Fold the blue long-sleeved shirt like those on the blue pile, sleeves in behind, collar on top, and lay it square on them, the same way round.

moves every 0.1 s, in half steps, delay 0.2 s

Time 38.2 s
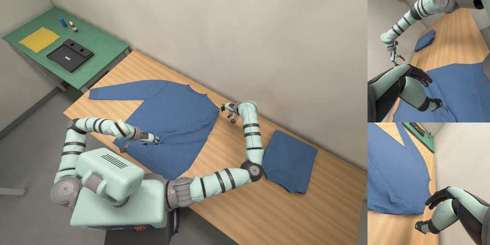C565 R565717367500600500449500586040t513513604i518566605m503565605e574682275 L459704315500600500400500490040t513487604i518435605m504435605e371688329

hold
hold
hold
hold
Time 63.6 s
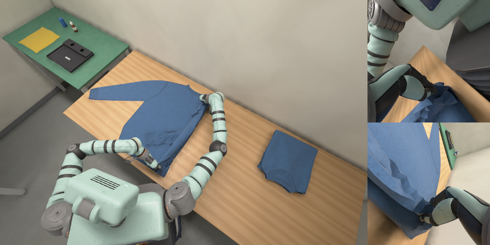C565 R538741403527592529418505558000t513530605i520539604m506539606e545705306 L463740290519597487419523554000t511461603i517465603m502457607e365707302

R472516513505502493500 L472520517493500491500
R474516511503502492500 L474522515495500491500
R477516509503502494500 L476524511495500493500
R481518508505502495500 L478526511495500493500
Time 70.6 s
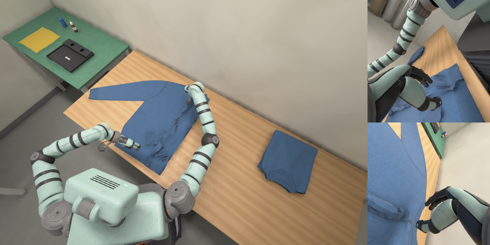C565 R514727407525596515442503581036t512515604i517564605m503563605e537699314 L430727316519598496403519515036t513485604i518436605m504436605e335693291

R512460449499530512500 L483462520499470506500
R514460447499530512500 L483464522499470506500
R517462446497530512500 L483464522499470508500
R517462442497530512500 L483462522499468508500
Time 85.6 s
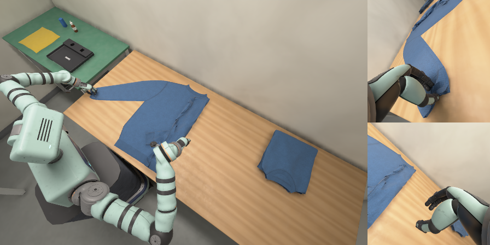C565 R499692306500600500569500572036t512515604i517564605m503563605e480678221 L330760431501600500400501491014t513475604i517448605m504448605e274672384

Lt500496500i500505500m500505500
Lt500495500i500505500m500505500
Lt500495500i500505500m500505500
Lt500494500i500506499m500505500
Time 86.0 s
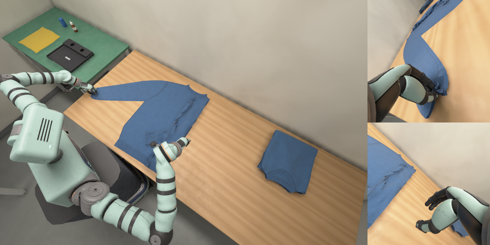C565 R499692306500600500569500572036t512515604i517564605m503563605e480678221 L331759431501600500400501491005t513471605i517453605m504453605e275672384

Lt500493499i500507498m500505499
Lt500491499m500506500
Lt500488496i500507497m500503498
Lt502473489i498516493m501508496
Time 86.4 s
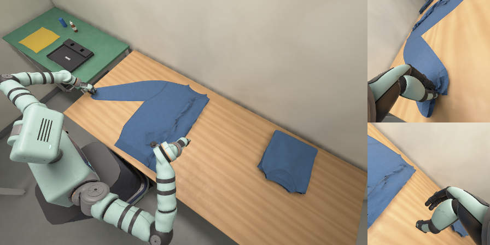C565 R499692306500600500569500572036t512515604i517564605m503563605e480678221 L331759431501600500400501491001t513470606i517456606m503457606e275672384

Lt505462478i497523487m501512492
Lt506462476i496523486m501513492
L498500500t506467478
L500494500t507470480
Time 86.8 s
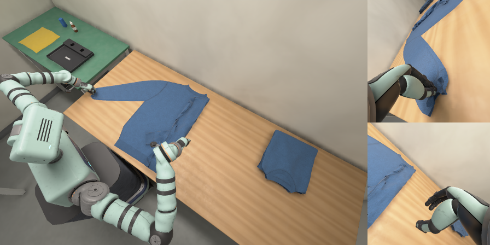C565 R499692306500600500569500572036t512515604i517564605m503563605e480678221 L331759431500600500400500491000t512463604i518461604m504460605e274672384

L504488498
L508480499
L510472499
L512468497
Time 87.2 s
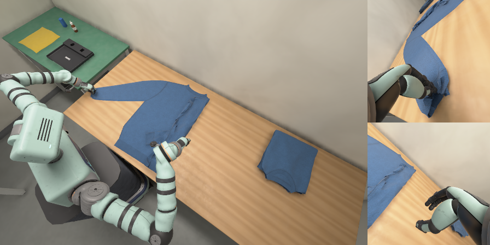C565 R499692306500600500569500572036t512515604i517564605m503563605e480678221 L331759432500600500400500491000t511457602i518463604m504461604e274671384

L514468498
L512470499
L510474499t501503501i500497501m500498500
L508480499t501504501m500498501
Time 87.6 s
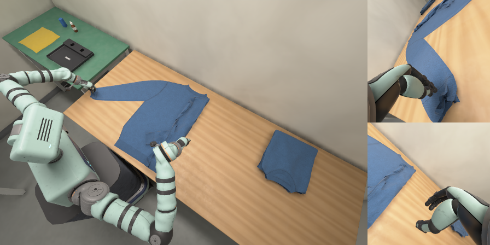C565 R499692306500600500569500572036t512515604i517564605m503563605e480678221 L334753432500600500400500491000t511457602i518463604m504461604e274670383

L504486498t500503501i501498501
Lt502489495i500508497m500503499
Lt500496498i500503499m499501500
Lt499504500i500497500m499498501
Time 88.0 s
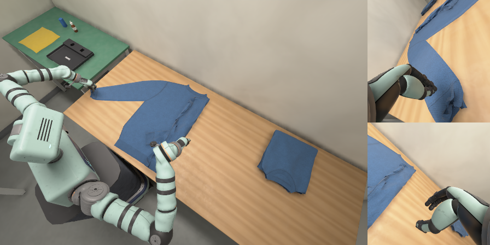C565 R499692306500600500569500572036t512515604i517564605m503563605e480678221 L336749432500600500400500491000t511459603i518460605m503460604e273669382

hold
Li500497501
Lt499501500i501499501m500499501
Lt499501500m499499501
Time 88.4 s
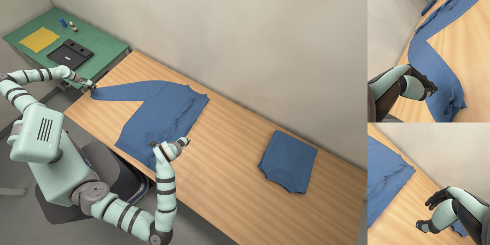C565 R499692306500600500569500572036t512515604i517564605m503563605e480678221 L336749432500600500400500491000t511459602i520461605m503460604e273669382

L498496498t498510502i502492502m499491503
L494496497t498528503i502476504m498476504
L492498497t498540502i502462502m498463502
L488498497t500534500i500470501m500473500
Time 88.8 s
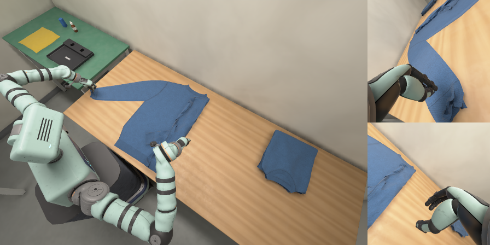C565 R499692306500600500569500572036t512515604i517564605m503563605e480678221 L336749432500600500400500491000t511460602i520459605m502459605e273669382

L486500496i499480498m502484498
L486500498t502509499i497492498m502492498
L488500499m502495498
L488500497i498499499
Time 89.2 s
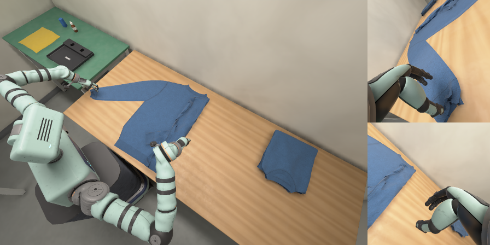C565 R499692306500600500569500572036t512515604i517564605m503563605e480678221 L334749432500600500400500491062t510499604i522423608m501425607e272670381

L490500497t501500500i499500499
L492502497
L494502497i499500500
L494502497t501499501i499500500
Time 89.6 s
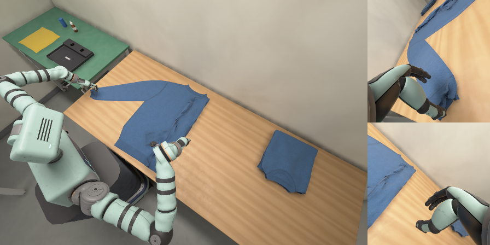C565 R499692306500600500569500572036t512515604i517564605m503563605e480678221 L331750432500600500400500491069t512502604i519420606m503420605e272670380

L496502500
L498504500
L500504498
L500504498
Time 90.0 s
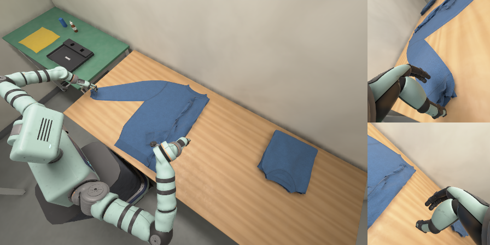C565 R499692306500600500569500572036t512515604i517564605m503563605e480678221 L330751431500600500400500491068t512501604i518421606m503420605e272670380

L500506498
L498506498
L498508498
L498508498
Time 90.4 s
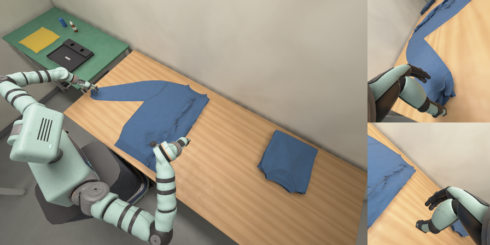C565 R499692306500600500569500572036t512515604i517564605m503563605e480678221 L330753432500600500400500491067t513501605i518421606m503420605e272671381

L500508498
L500506498
L500504498
L498504498
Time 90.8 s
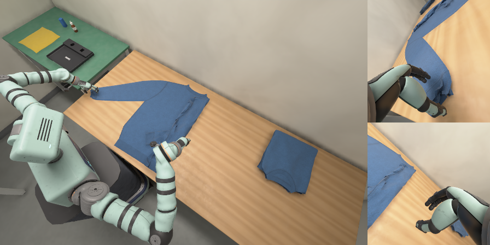C565 R499692306500600500569500572036t512515604i517564605m503563605e480678221 L330755431500600500400500491067t513501605i518421606m503420605e273671382

hold
hold
L500502498
L500508498
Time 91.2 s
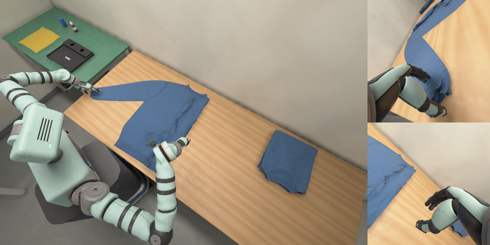C565 R499692306500600500569500572036t512515604i517564605m503563605e480678221 L330757432500600500400500491067t513501605i518421606m503420605e273671383

L498512498
L498510498
L498504498
L498500498
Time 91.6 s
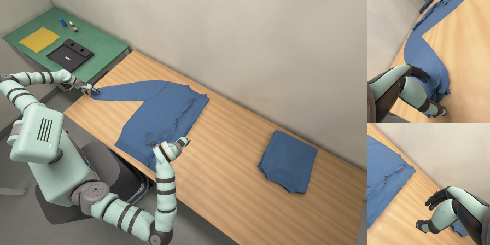C565 R499692306500600500569500572036t512515604i517564605m503563605e480678221 L330759431500600500400500491067t513501605i518421606m503420605e274671384

hold
Li499500499
Lt500498500i499501500m501503501
L502500498t500496500i500504500m500505500
L504500498i500506500m500505500
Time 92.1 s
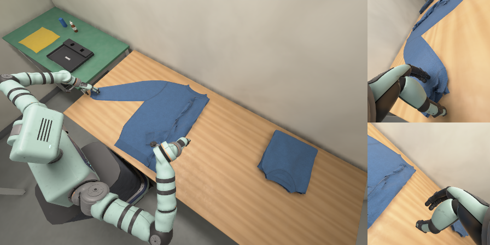C565 R499692306500600500569500572036t512515604i517564605m503563605e480678221 L330760431501600500400501491067t513501605i518421606m503420605e274672384

L504500498t500496500i500504500m500505500
L502500498t500496500i500505500m500505500
L502500498t500496500i500505500m500505500
L504500498t500496500i500505500m500505501
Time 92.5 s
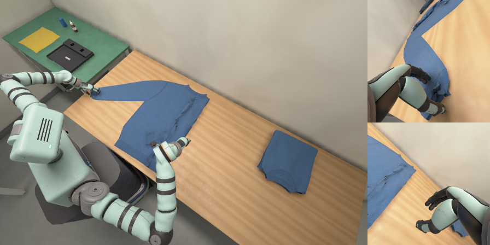C565 R499692306500600500569500572036t512515604i517564605m503563605e480678221 L332760432501600500400501491058t513496605i518425605m503425605e275672385

L504500498t500496500i500505500m500505501
L502500498t500496500i500505500m500505500
L502500498i500505500m500505500
L502502498t500496500i500505500m500505500
